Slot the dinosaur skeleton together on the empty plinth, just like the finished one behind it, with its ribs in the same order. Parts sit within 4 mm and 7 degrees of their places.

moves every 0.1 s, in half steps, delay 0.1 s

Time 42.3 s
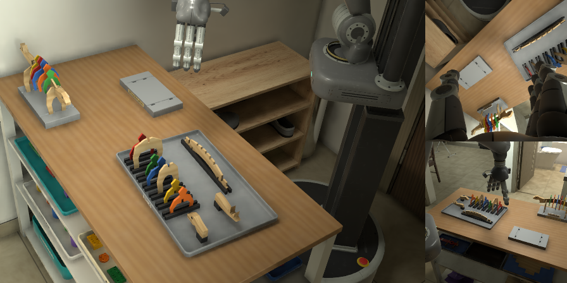C538 R500706626500600500489500401152t500408676i530590678m500590678r470590678e588597647

hold
Ri500503499r500503499
Ri500513494r500513494
Ri500520490r500520490
Ri500528482r500528482
Ri500522485r500522485
Ri500515489r500515489
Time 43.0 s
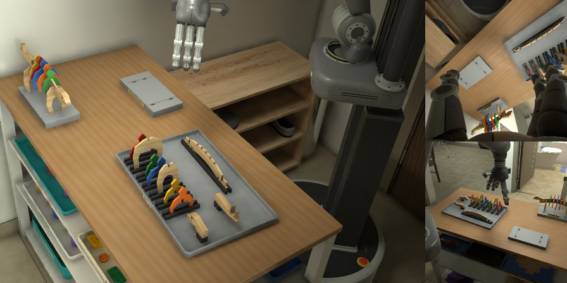C538 R500706626500600500489500401152t500408676i530609669m500590678r470609669e588597647

Ri500507494r500507494
hold
Rt500501500m500499500
R499490498t500509500m500491500
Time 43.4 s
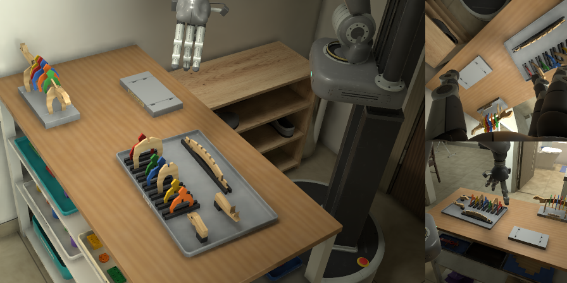C538 R500706626500600500489500401152t500407676i530622660m500590678r470622660e588597647

R499474496t500512500m500488500
R498464488t500511500m500489500
R498462480500498500500t500509499m500490499
R496468474499496498500t500508499m500489499
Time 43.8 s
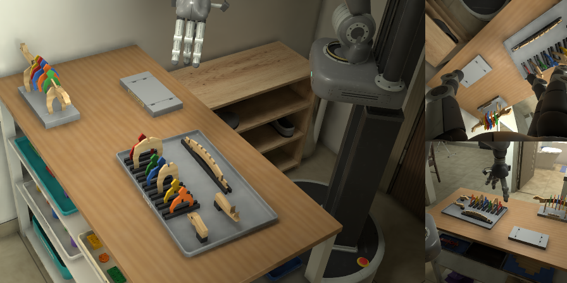C538 R499702625500600500489500401137t500418676i530620661m500578679r470620661e589596647

R495474468499494498500t500507499m500489499
R493484462499492498500t500506500m500488500
R494490458499490498500t500507500m500487500
R494500458497492497500t500508500m500487500
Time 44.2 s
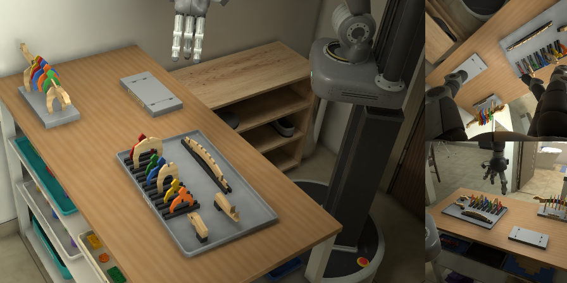C538 R498696618501600500494500400115t500426676i530620661m500565678r470620661e588597646

R494508460497492497500t500509500m500487500
R493516462498490499500t500509500m500488500
R493518462498490501500t500509500m500488500
R495520462499492498500t500509500m500488500
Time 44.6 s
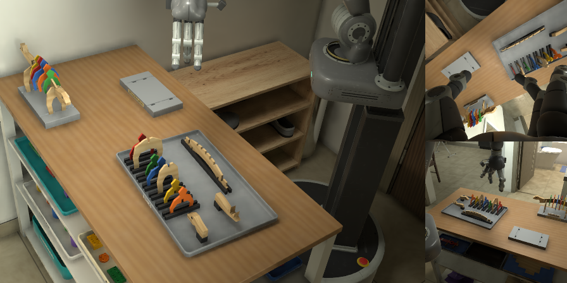C538 R497697609503600498501498400092t500435676i530620661m500550678r470620661e584599643

R495522462499492498500t500510500m500488500
R493522464498492499500t500510500m500488500
R493520464498492499500t500510500m500488500
R495522464499492498500t500511500m500488500
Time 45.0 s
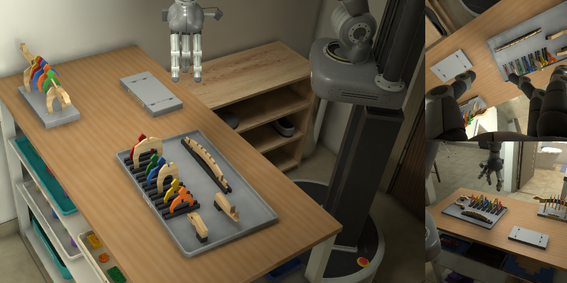C538 R496702601504600498507497400067t500445676i530620661m500536678r470620661e578602641

R493522462499492498500t500512500m500488500
R493522462498492499500t500512500m500490500
R493520464498492499500t500512500m500495500
R493520464498492499500t500512500m500497500
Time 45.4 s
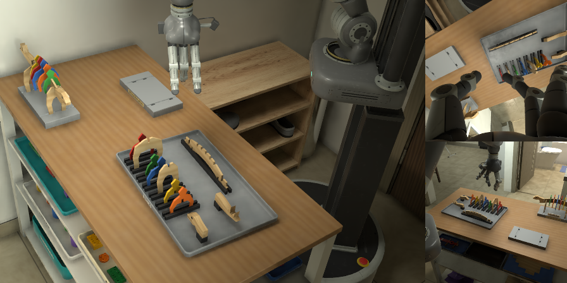C538 R494707592506600497514497401041t500457676i530620661m500522678r470620661e573606638

R495522462499492498500t500513500
R495522462499490498500t500513500
R495522464498490499500t500506500m500499500
R493522464498492499500t500507498i500503498m500487496r500503498
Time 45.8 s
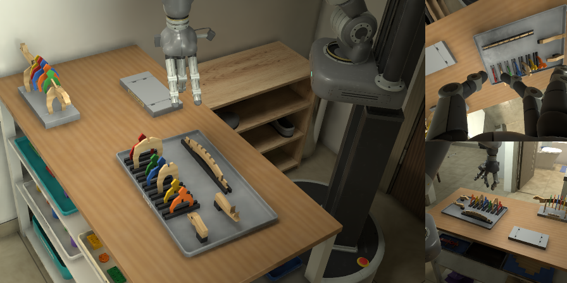C538 R493711584508600497520496402025t500471676i530620661m500519678r470620661e567610634

R493520464500492500500t500504500i500504496m500499500r500504496
R495522462499492498500t500509498i500503497m500491497r500503497
R493520462498492499500t500516495i500497502m500483492r500497502
R493522464498492499500t500502499i500501499m500501500r500501499
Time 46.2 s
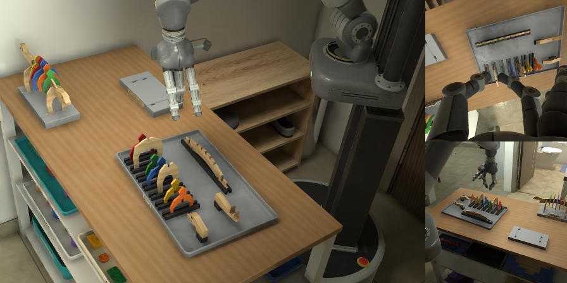C538 R492716576510599497526495404012t500478675i530623658m500514677r470623658e563615630

R493522464499492498500t500497502i500502498m500510504r500502498
R495520462499492498500
R495520462499492498500
R493522464500492500500
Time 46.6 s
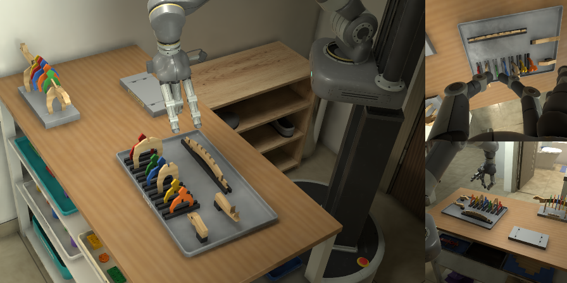C538 R490721568512599497532494406012t500481675i530624657m500516677r470624657e558622625

R493522464498492499500
R493522462498492499500m500501500
R493522464499492498500
R495522464499492498500
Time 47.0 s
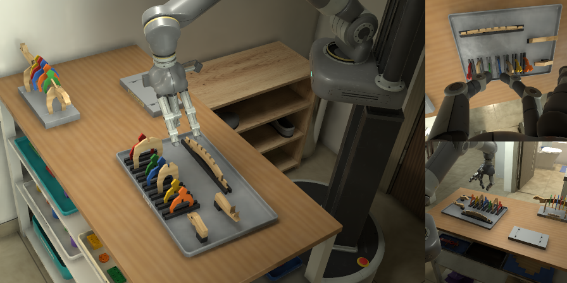C538 R489726559513599497538492408015t500479676i530625657m500518678r470624657e554629620

R495520462499490498500
R495520462499490498500
R493522464500492500500
R493522464499492498500
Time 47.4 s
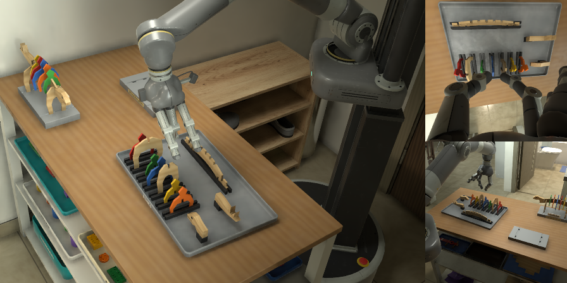C538 R488731551515599499544492411016t500479676i530625657m500519678r470625657e551637613

R493522464499492498500
R494526466
R495530470498496501500
R497530478
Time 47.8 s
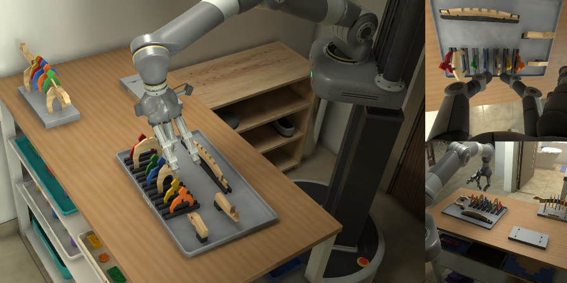C538 R486736543517599499549491413016t500479676i530625657m500519678r470625657e549647606

R497526489
R498518494500500500500
R499512498
R500506500
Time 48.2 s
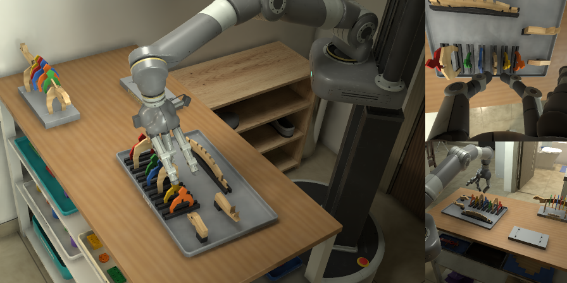C538 R486742540517599499550491414016t500479676i530625657m500519678r470625657e548653603

hold
hold
hold
R500502500
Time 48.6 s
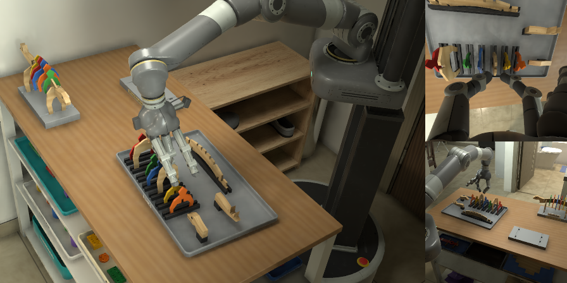C538 R486742540517599499550491414016t500479676i530625657m500519678r470625657e547653603

R502516499
R502532499
R502538499
R502532501t500505500m500495500
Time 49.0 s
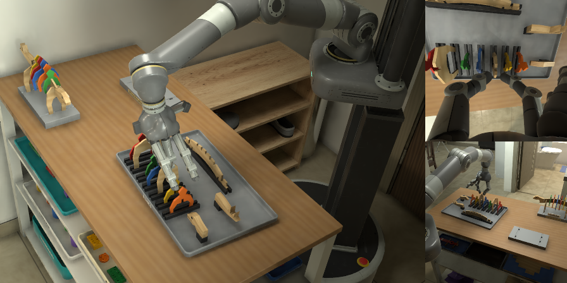C538 R486747540517599499550491414016t500479676i530625657m500519678r470625657e547655603

R501518502t500506500
R500508500m500494500
Rt500506500m500494500
Rt500506500m500494500
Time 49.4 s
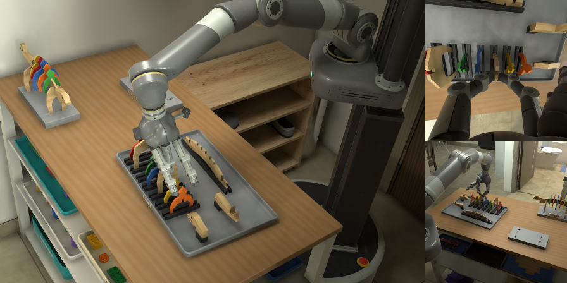C538 R486751540517599499550491414006t500484676i530625657m500513678r470625657e546657603

Rt500503500m500498500
Rt500505497i500498502m500491496r500498502
Rt500510495i500495505m500483492r500495505
Rt500514493i500493506m500477488r500493506
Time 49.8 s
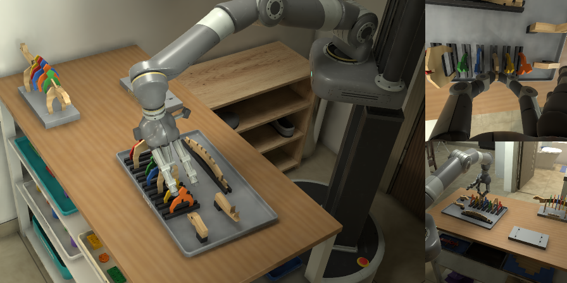C538 R486751540517599499550491414002t500487676i530624657m500512679r470624657e546657603

Ri500492506r500492506
Rt500514493i500492506m500478489r500492506
R500496500t500514494i500492506r500492506
R500478500i500492505r500492505
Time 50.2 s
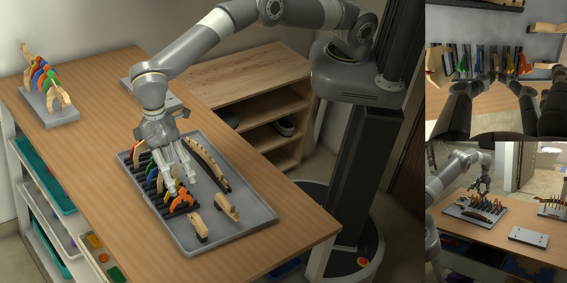C538 R486751540517599499550491414000t500488675i530615665m500511678r470615665e546657603

R500456500i500492505r500492505
R501424502i500492505r500492505
R501404504i500492505r500492505
R498400513i500492505r500492505
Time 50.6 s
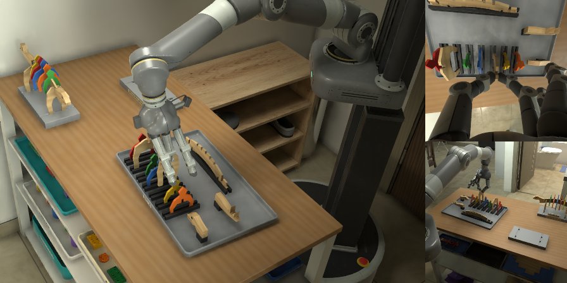C538 R486739540517599499550491414000t500487676i530605671m500511678r470605671e548652604

R494412529
R486436557
R481460581500498500500
R476480601
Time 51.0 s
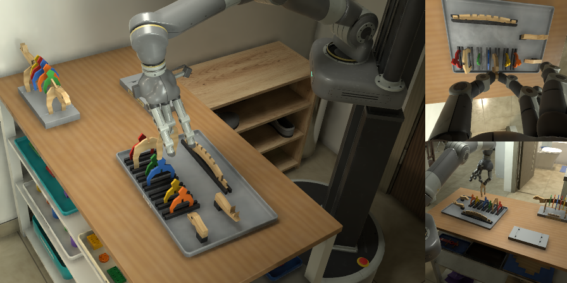C538 R484722549516599499550491414000t500487676i530599675m500511678r470599675e550642608

R475492610
R474498613501498498500
R474500613
R475506612500498500500
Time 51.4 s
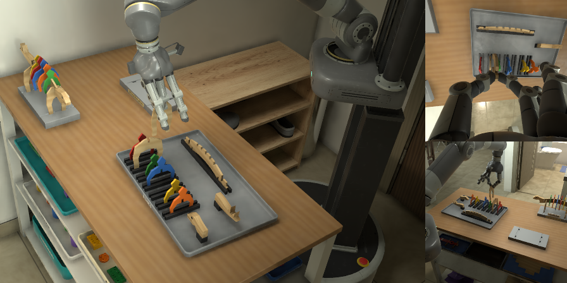C538 R478720573517599499552490415000t500487676i530598675m500511678r470598675e550633622

R475514612500498500500
R474516613502498499500
R473518611502498499500
R475516610
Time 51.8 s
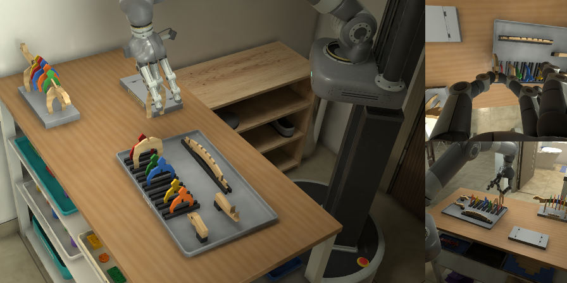C538 R472723598517599499553490416000t500487676i530598675m500511678r470598675e549630635

R475516612500498500500
R474516613
R473516611502498499500
R473516611502498499500
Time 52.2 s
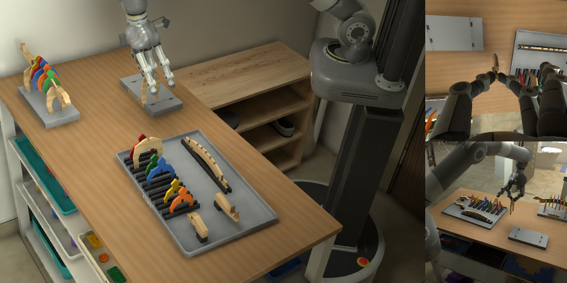C538 R467727622517599499554490416000t500487676i530598675m500511678r470598675e547630646

R475516610
R475516610500498500500
R473516611
R473516611
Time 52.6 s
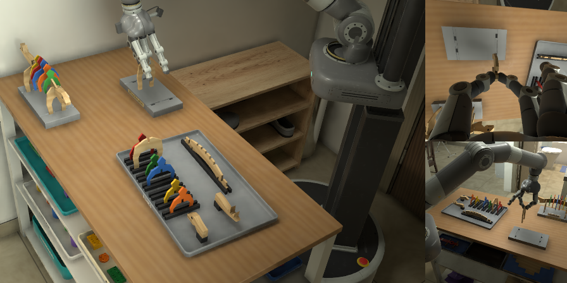C538 R461730647517598500555490417000t500487676i530598675m500511678r470598675e544635656

R475518612500498500500
R476518608
R476520599
R481532575
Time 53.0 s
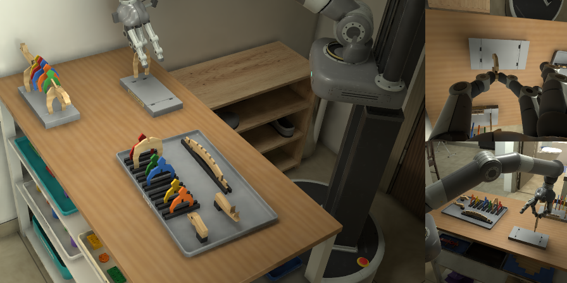C538 R455734671518598499556489418000t500487676i530598675m500511678r470598675e540645665

R488544552
R495538525
R498526509
R500514500
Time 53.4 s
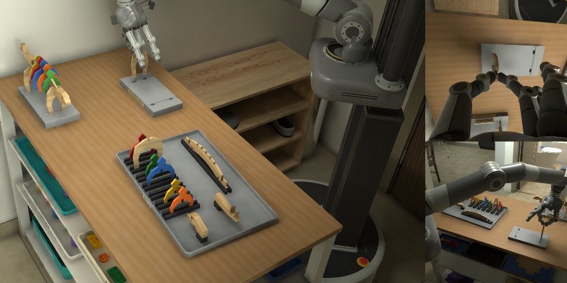C538 R453742680518598499556489418000t500487676i530598675m500511678r470598675e537654670

R500508500
hold
R500500500
R500500500500498500500
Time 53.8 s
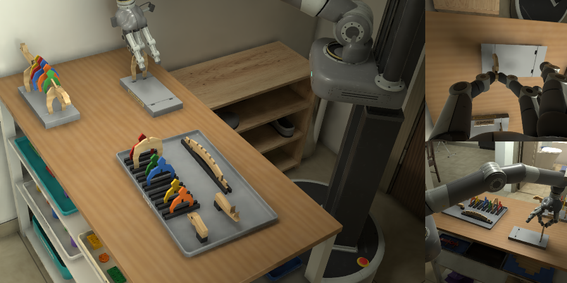C538 R453744681518598500556490418000t500487676i530598675m500511678r470598675e537655670

hold
hold
R501502498
R501504498
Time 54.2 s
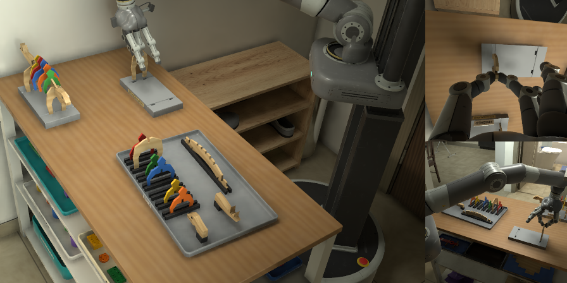C538 R453744681518598500557490418000t500487676i530598675m500511678r470598675e537655670

R499506498499500498500
R500510500
R500514500
R502514499
